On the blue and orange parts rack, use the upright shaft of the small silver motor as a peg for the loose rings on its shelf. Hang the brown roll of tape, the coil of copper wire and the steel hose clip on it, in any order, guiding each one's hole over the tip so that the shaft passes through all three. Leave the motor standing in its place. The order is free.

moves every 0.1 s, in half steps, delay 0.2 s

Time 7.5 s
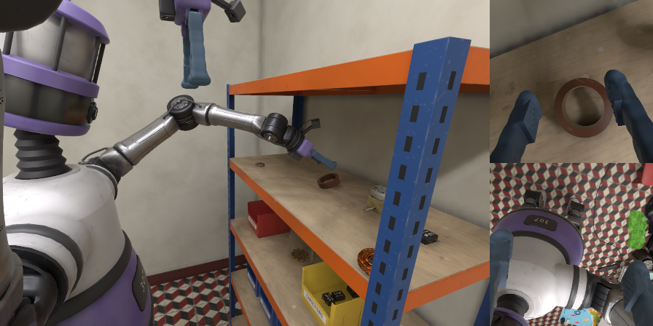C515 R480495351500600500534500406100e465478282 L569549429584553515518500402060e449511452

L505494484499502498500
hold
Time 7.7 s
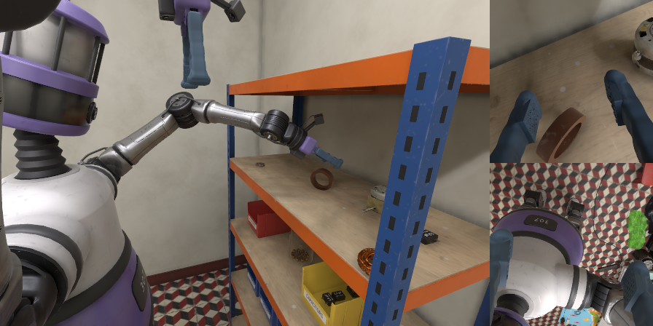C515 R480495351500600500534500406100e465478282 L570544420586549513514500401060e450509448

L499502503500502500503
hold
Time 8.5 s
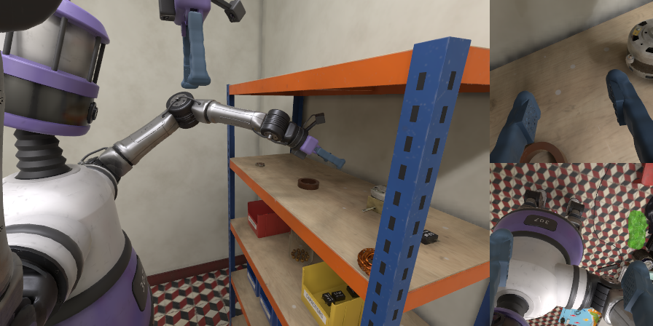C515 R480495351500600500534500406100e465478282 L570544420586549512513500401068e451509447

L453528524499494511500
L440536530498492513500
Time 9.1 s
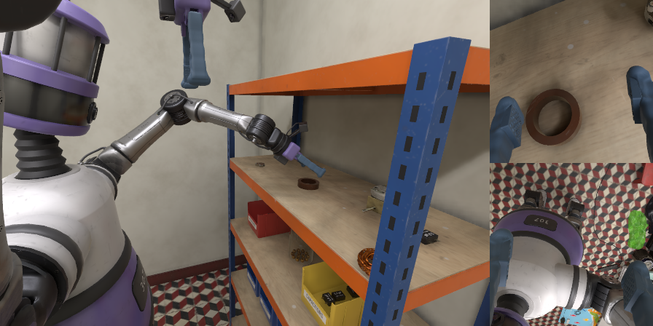C515 R480495351500600500534500406100e465478282 L555554427579559517520500402095e443507455

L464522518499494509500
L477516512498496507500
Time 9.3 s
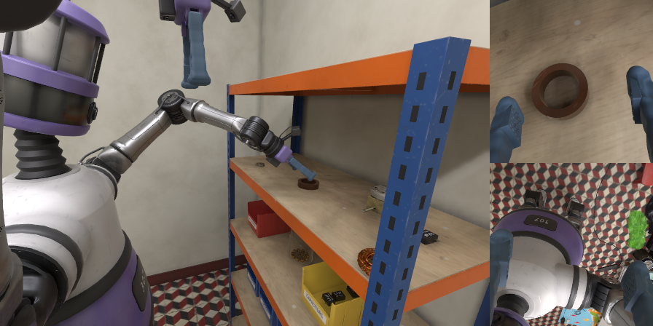C515 R480495351500600500534500406100e465478282 L549557430576563518523500403095e440507458

L489508506
hold
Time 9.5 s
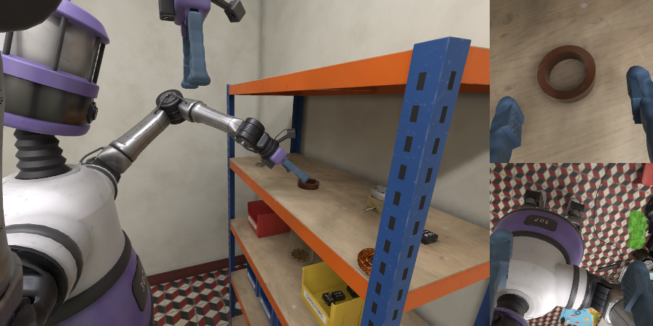C515 R480495351500600500534500406100e465478282 L546560432574565519525500403095e438507460

hold
L502500499
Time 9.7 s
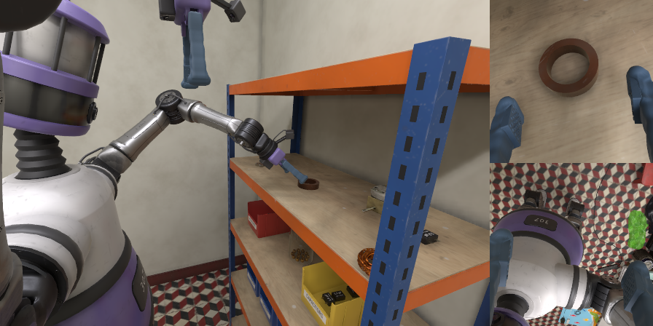C515 R480495351500600500534500406100e465478282 L545560432573566519525500403095e437507461

L513506502501500497500
L528512508
L537518511501500497500
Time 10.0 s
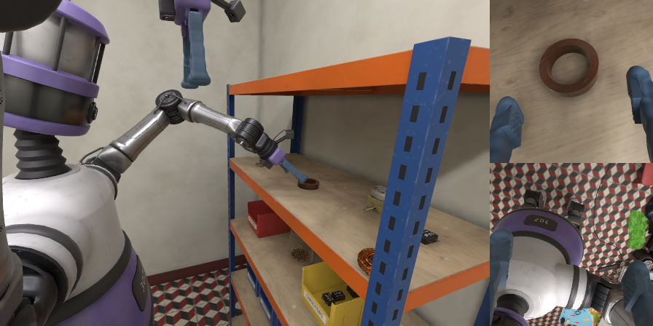C515 R480495351500600500534500406100e465478282 L545560432573566519525500403095e437507461

L537520509501500496500e528530501
L532522508501500496500e525532505
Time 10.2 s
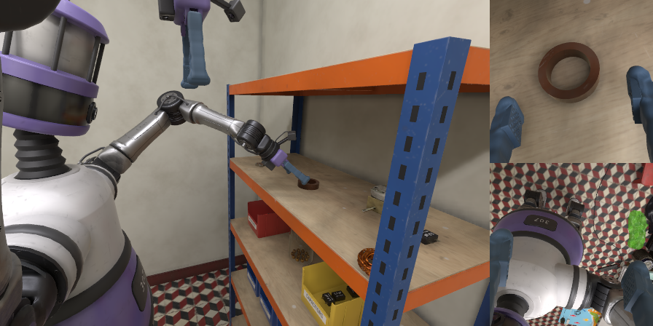C515 R480495351500600500534500406100e465478282 L548561433574565519525500403095e439508460

L528520510501500496500
L523516505501500496500
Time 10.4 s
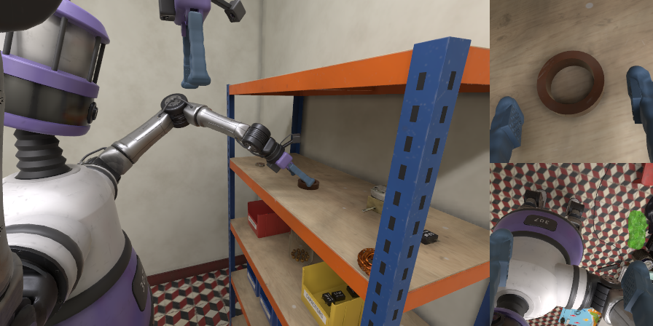C515 R480495351500600500534500406100e465478282 L552564434575564520525500403095e442511460

L516512503
L507508502
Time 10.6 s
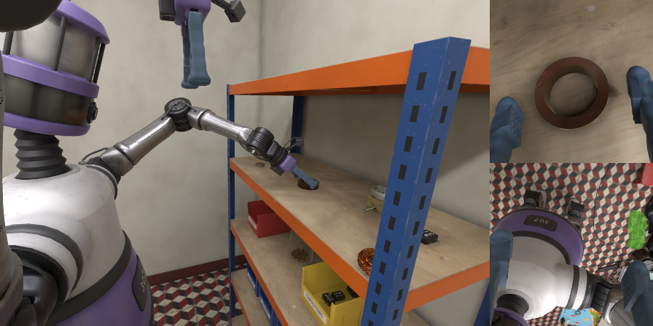C515 R480495351500600500534500406100e465478282 L555566435575563520525500403095e444514460

hold
hold
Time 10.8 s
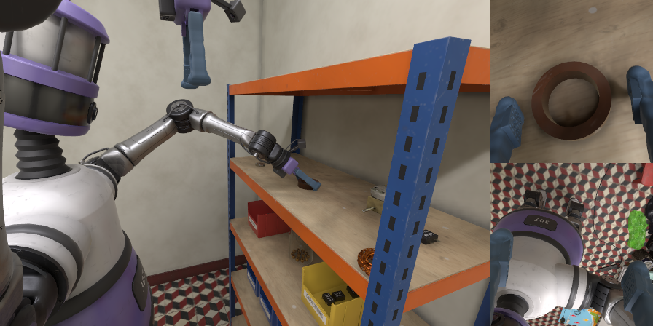C515 R480495351500600500534500406100e465478282 L557568435576562520526500403095e446515460

hold
L500500500500500500467
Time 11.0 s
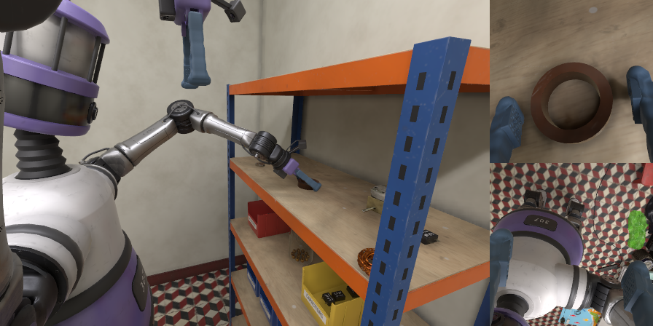C515 R480495351500600500534500406100e465478282 L557568435576562520525500403095e446515460

hold
hold
hold
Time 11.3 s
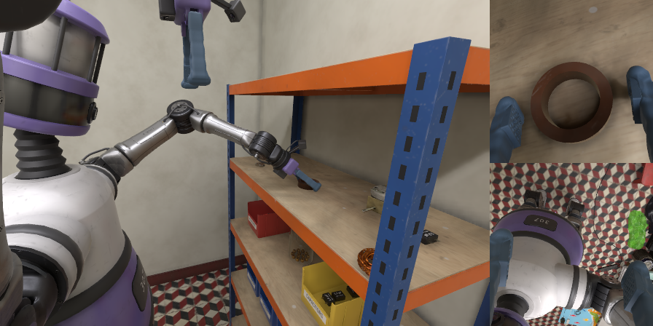C515 R480495351500600500534500406100e465478282 L557568435576562520525500403095e446515460

hold
hold
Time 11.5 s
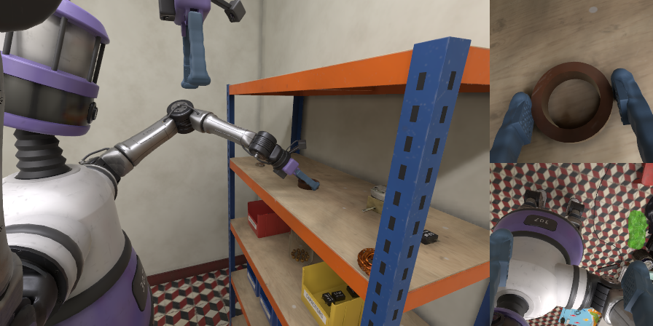C515 R480495351500600500534500406100e465478282 L557568435576562520525500403067e446515460

hold
L500500500500500500494
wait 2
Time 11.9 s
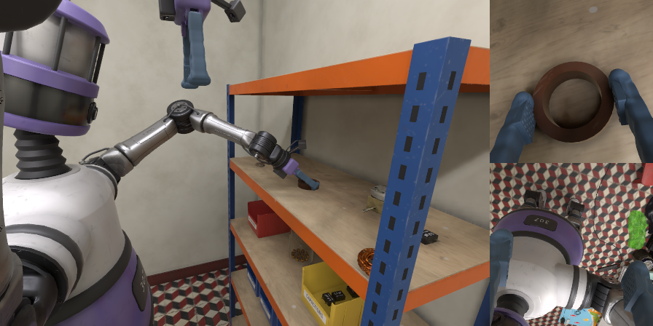C515 R480495351500600500534500406100e465478282 L557568435576562520525500403067e446515460

hold
hold
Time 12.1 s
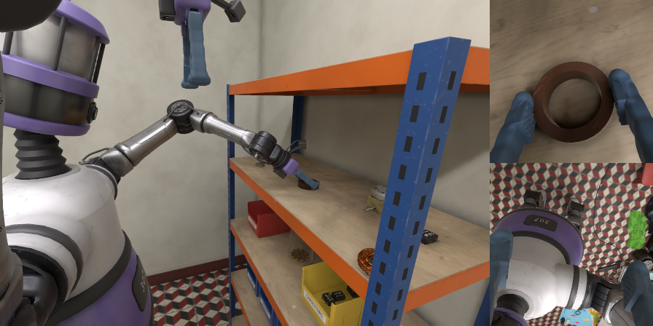C515 R480495351500600500534500406100e465478282 L557568435576562520525500403067e446515460

L501482485501502497500
L505464469501506497500
L510446448501510496500
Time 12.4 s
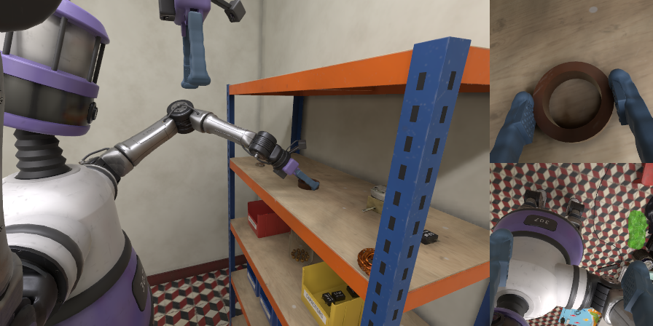C515 R480495351500600500534500406100e465478282 L557568435576562520525500403067e446515460

L514434432502512493500
L522432425501512491500
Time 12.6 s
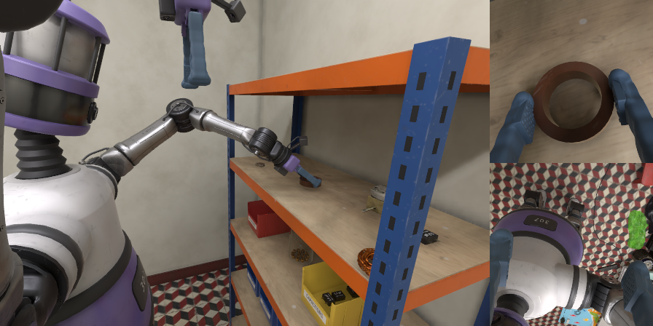C515 R480495351500600500534500406100e465478282 L558564432577561519523500403067e446514459

L530434425501514489500
L542438428501516489500
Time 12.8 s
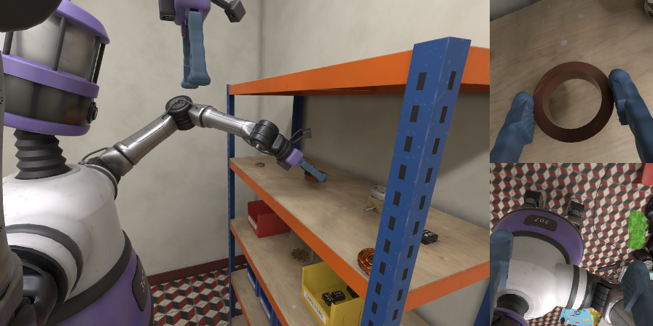C515 R480495351500600500534500406100e465478282 L560555423580558515518500402067e447512456

L551444431502514487500
L561450436502514487500
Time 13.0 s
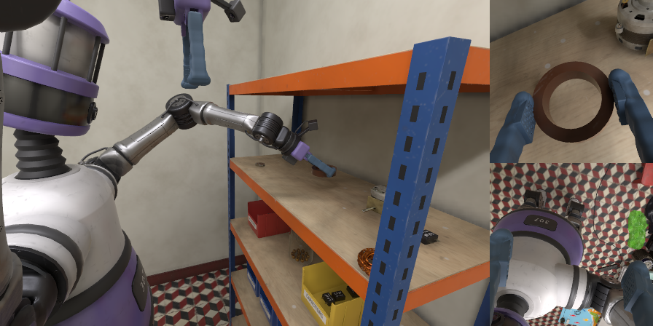C515 R480495351500600500534500406100e465478282 L563548415583555510512500401067e449510451

L569454440500514487500
L577462445500514487500
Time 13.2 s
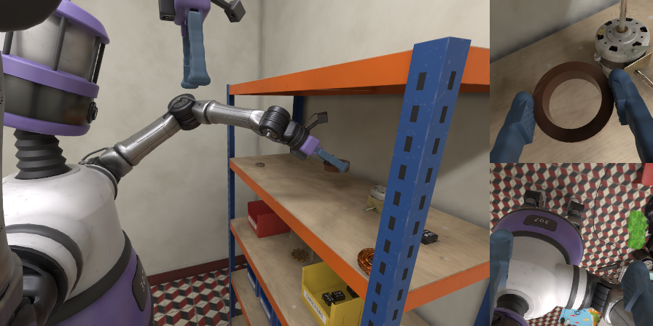C515 R480495351500600500534500406100e465478282 L570542407586551506507500400067e452510446

L583470450501512489500
L581478459499512490500
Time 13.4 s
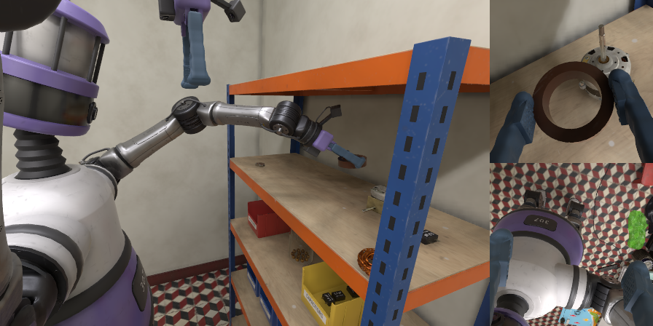C515 R480495351500600500534500406100e465478282 L577537401588548502502500400067e457512440

L571486466499510492500
L556494478500506494500
